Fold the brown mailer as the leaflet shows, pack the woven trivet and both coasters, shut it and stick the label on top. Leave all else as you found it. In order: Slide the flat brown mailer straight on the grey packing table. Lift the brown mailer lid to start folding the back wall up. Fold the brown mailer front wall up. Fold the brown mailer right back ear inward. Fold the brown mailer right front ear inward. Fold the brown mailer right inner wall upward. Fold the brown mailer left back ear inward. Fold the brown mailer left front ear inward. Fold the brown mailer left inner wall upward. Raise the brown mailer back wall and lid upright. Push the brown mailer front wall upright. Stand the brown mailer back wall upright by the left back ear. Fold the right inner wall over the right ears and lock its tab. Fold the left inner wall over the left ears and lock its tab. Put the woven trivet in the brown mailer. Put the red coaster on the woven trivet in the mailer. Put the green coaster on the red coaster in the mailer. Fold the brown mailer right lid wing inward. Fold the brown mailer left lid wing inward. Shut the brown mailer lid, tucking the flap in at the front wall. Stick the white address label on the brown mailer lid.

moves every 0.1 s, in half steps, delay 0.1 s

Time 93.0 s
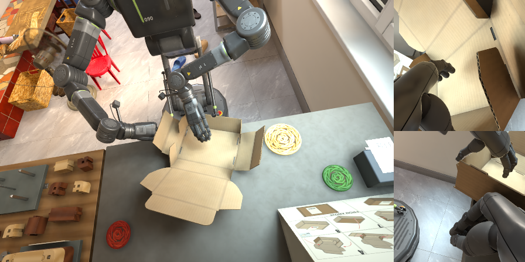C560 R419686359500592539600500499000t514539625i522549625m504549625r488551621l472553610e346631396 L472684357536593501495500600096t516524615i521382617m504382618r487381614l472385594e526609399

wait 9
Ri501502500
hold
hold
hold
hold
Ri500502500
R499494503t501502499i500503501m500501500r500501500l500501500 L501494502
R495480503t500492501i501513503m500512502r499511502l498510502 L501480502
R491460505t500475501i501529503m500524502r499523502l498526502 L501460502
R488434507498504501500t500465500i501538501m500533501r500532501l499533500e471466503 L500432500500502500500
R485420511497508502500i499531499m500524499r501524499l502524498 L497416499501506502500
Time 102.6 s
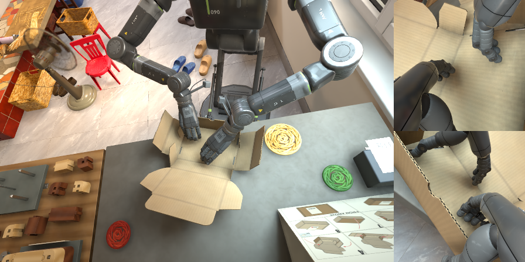C560 R464691358499600502516502401066t515507624i521589625m504588624r488585621l474584611e396632426 L487687332500600499587501549096t516524616i521382617m504381618r487381614l472385594e581613361

Rm500498501 L503402498500492496500m500501500e508442493
Rt500499500 L508424491499482491500
Ri500497500 L513458486499472487500
L515482482500468484500
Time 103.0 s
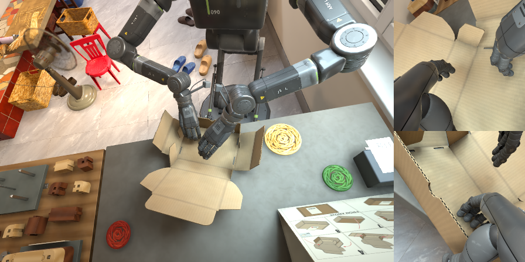C560 R464691358500600501516501401065t515508624i521588625m504587625r488582621l473583609e396632426 L488671331504600499583497556096t516524616i521382617m504382618r487381614l472385594e581604360

Rt500499500 L514490480499466482500
Ri500498500 L514494480499466482500
L515496482499468482500
Rt500499500 L515494482497468483500
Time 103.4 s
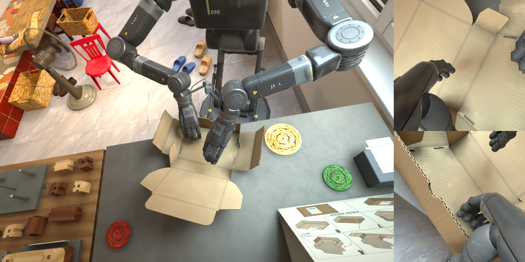C560 R465691358499600501517501401066t515507624i521588625m504587625r488581621l472584609e396632426 L491670327516599502567488574096t515524616i521382617m504382618r487381614l472385594e576601359

Ri500499501 L517494481497466483500e465482495
L515494482497466483500
L514494480499468482500
Ri500499500 L514494480500468484500
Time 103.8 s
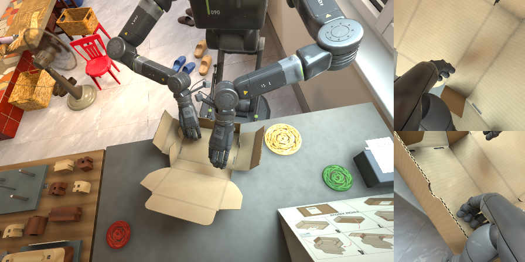C560 R465691358500600501517501401067t515506624i521588625m503588625r488581621l472584609e396632426 L495669323526596505546483587096t515524616i521382617m504382618r487381614l472385594e568599358

L515494482498470485500
L512496489498476488500
L507496492499484491500
L504498495
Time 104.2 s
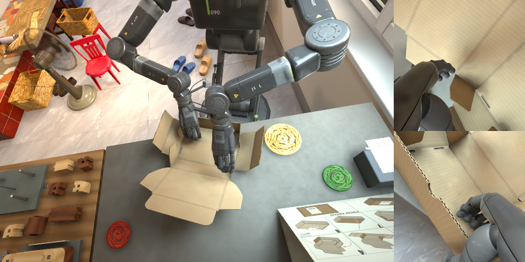C560 R465691358500600501517501401067t515506624i521588625m503587625r488581621l472584609e396632426 L498668320534593510527480594096t515524616i521382617m504382618r487381614l472385594e562598358

hold
hold
hold
L503512505
L503526510
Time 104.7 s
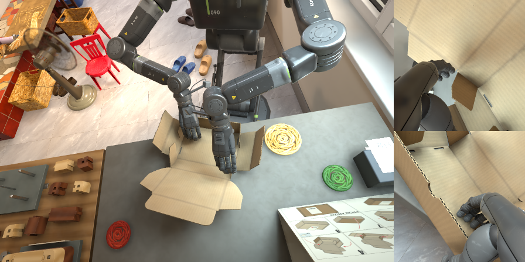C560 R465691358500600501517501401067t515506624i521588625m503587625r488581621l472584609e396632426 L498669320535593511525479595096t515524616i521382617m504382618r487381614l472385594e562599358

L502534512
L501528509
L502520515497500499500
L507514524494500501500e507500500
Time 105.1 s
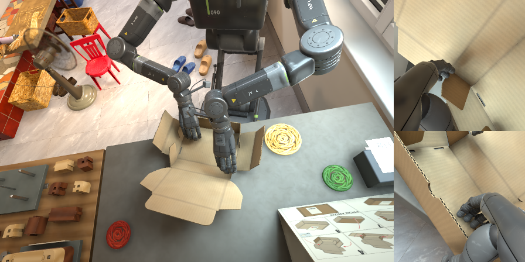C560 R465691358500600501517501401067t515506624i521588625m503587625r488581621l472584609e396632426 L498675322535593511525479595096t515524616i521382617m504382618r487381614l472385594e562602358

L509506536492500502500
L510502545492500502500
L506504550498500501500r501503502
L501506550504500500500r502504502
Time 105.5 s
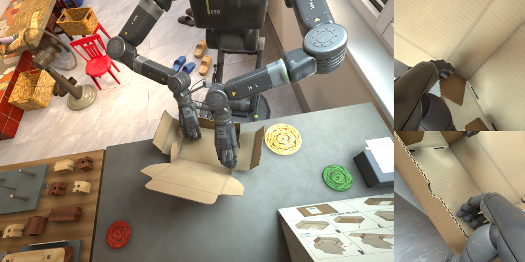C560 R465691358500600501517501401067t515506624i521588625m503588625r488581621l472584609e396632426 L500676328534594506525485596096t515524616i521382617m504382618r486378613l472385594e564601358

L498508545511500499500r502505503
L496510541514500497500r503506503
L497510527r503507504
Lr504508504
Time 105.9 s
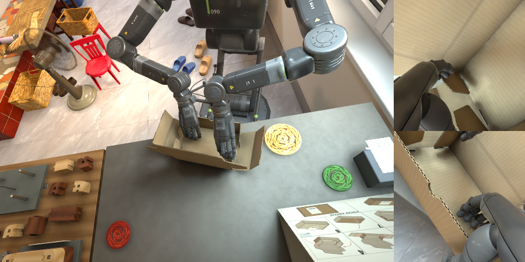C560 R465691358500600501517501401067t515506624i521588625m503588625r488581621l472584609e396632426 L499676337535593509525481595096t515524616i521382617m504382618r486380613l472385594e564602358

hold
hold
Lr503503501
Lr503501500
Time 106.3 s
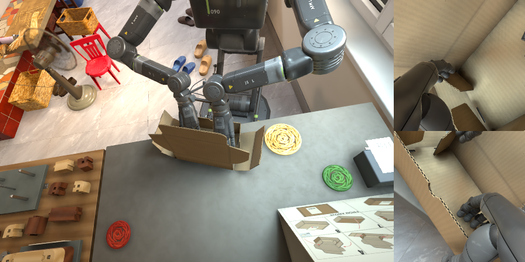C560 R465691358499600501517501401067t515506624i521588625m503588625r488581621l472584609e396632426 L499676337535593509525481595096t515524616i521382617m504382618r487384616l472385594e564602358

L502508503t500502498i500498498m500498498r503498498l500498498
L503512505503500501500r503496498
L505514509501500502500t500505497i500496497m500496497r503494496l499497497
L505516509500500500500r503494497
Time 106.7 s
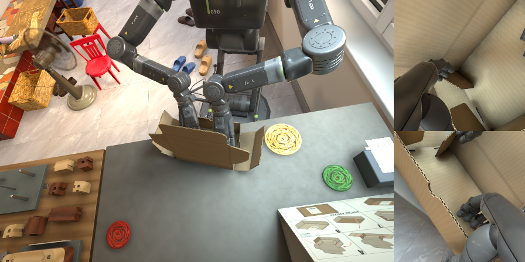C560 R465691358499600501517501401067t515506624i521588625m503588625r488581621l472584609e396632426 L499677338534594508525483595096t516525615i521380615m504380616r488381613l472383592e564602358

L505518509498500501500r502494497
L503520505494500501500e500504500
L505524504489500504500
L504526502485500506500
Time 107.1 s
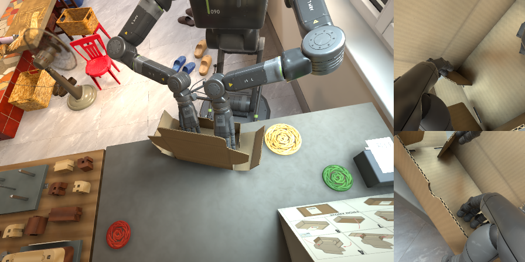C560 R465691358499600501517501401067t515506624i521588625m503588625r488581621l472584609e396632426 L499679339533594500525491596096t515529613i521378613m504377615r488374609l471381590e564603358

L504526502485500506500
L503522501489500504500r502503502
Ri500501500m501501500r500508500l500505500 L502518499492502502500r502504503
Rt500499500l501506500 L502514499r502505503
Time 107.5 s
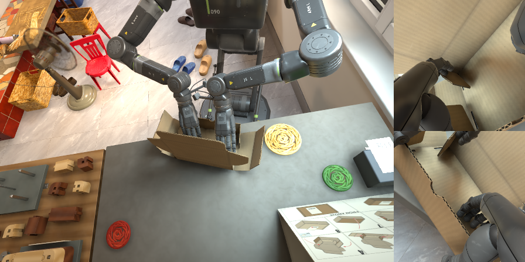C560 R465691358499600501517501401067t515506624i521588625m503588625r488582621l472584609e396632426 L499681339529595490525502597096t514530612i521378613m504377615r487373609l471381590e564605358

Rm501502501r500507500 L504514500500500500500t502498501r502505503
Lr502506503
Rl500502499 Lt503497502
Lm500501500r501508505l501501501
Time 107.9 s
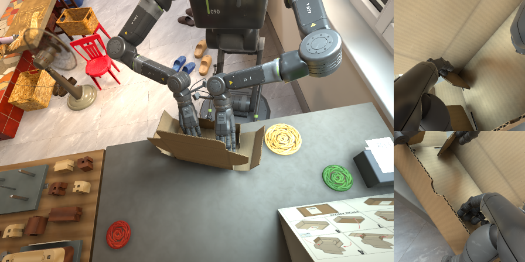C560 R464691358500600501517501401069t515505624i521590625m504589625r488589622l473590609e396632426 L499681339529595489525503597096t513532611i521378613m504377615r488374609l471381590e564606358

Lt502494504i500502501m500502501r500509506l501504504
Ri500500501
Rm501501502l499503499 Lt502495503l500504504
Lt502495503i500501501
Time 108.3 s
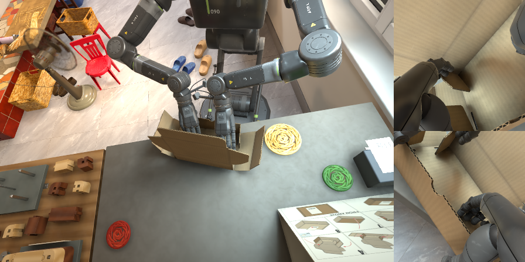C560 R464691358500600501517501401070t515505624i521590626m504590625r488589622l474588609e396632426 L499681339529595488525504597096t513530613i521380614m504379616r486377612l472385594e564606358

Lm500501500
hold
R500504504500500500500
R499492505495500499500i500500499 Lt502498501
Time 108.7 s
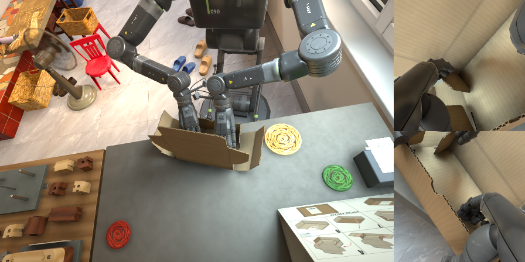C560 R464691358499600501516501401070t515505624i521590626m504590626r488589622l473589609e395632426 L499681339529595488525504597096t513527614i521380615m504380616r486377612l472386595e564606358

R495470507496496493500 Lt502500500i500499499m500499500
R492446509499492489500
R485422513503484482500m499499499 Lt502502499
R478410517509478476500t500502500i500498500r500498500l499500500e451430535 Li500499499
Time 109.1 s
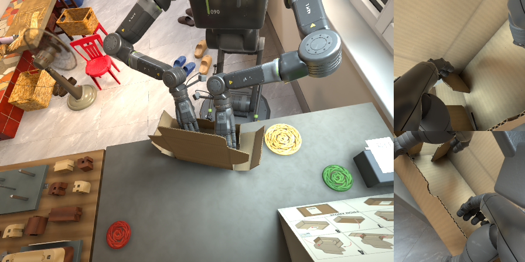C560 R463682361506600499522498402070t515505624i521589625m505590626r488589622l473589609e390628431 L499681339529595487525505597096t513527614i521380614m504379616r486378613l472386596e564606358

R468402516506472478500t500503500m499501499 Lm500499500
R462408515501468486500t500508500i500495500m500499499 Lt502501500i500499500
R457424509491464496500t500501500i500499500m500500499
R454442504485464502500m500497500l499504499 Lt502501499
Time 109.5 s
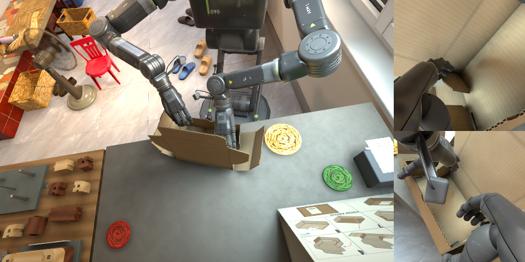C560 R456664364516599502542495409062t515510624i521586625m504589625r488588622l473587610e382614440 L499681339529595487526505597096t513529614i521378614m504379616r486378613l472386596e564606358

R454454501481466506500
R454454501481466506500l500503499
R452460500481466506500m500499500l501500500 Lt502496502i500501500
R447470500481464504500 Lt502493505i500503501m500502500
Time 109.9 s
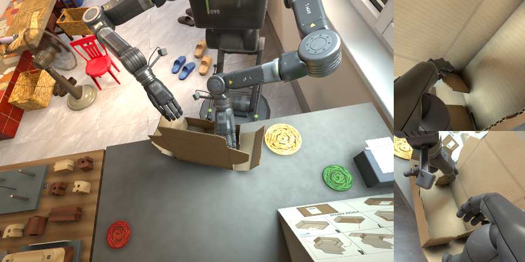C560 R446655364513599492562485423064t515507624i521587625m504587625r488588622l472590609e378609448 L499681339529595487526505597096t513532611i521379614m504378616r486378613l472386596e564606358

R439488503487462501500l500499500 Li500502501
R434502501492460498500
R431514500494460494500
R434520501496460493500 Lt501496502i500501501m500501501r502506504
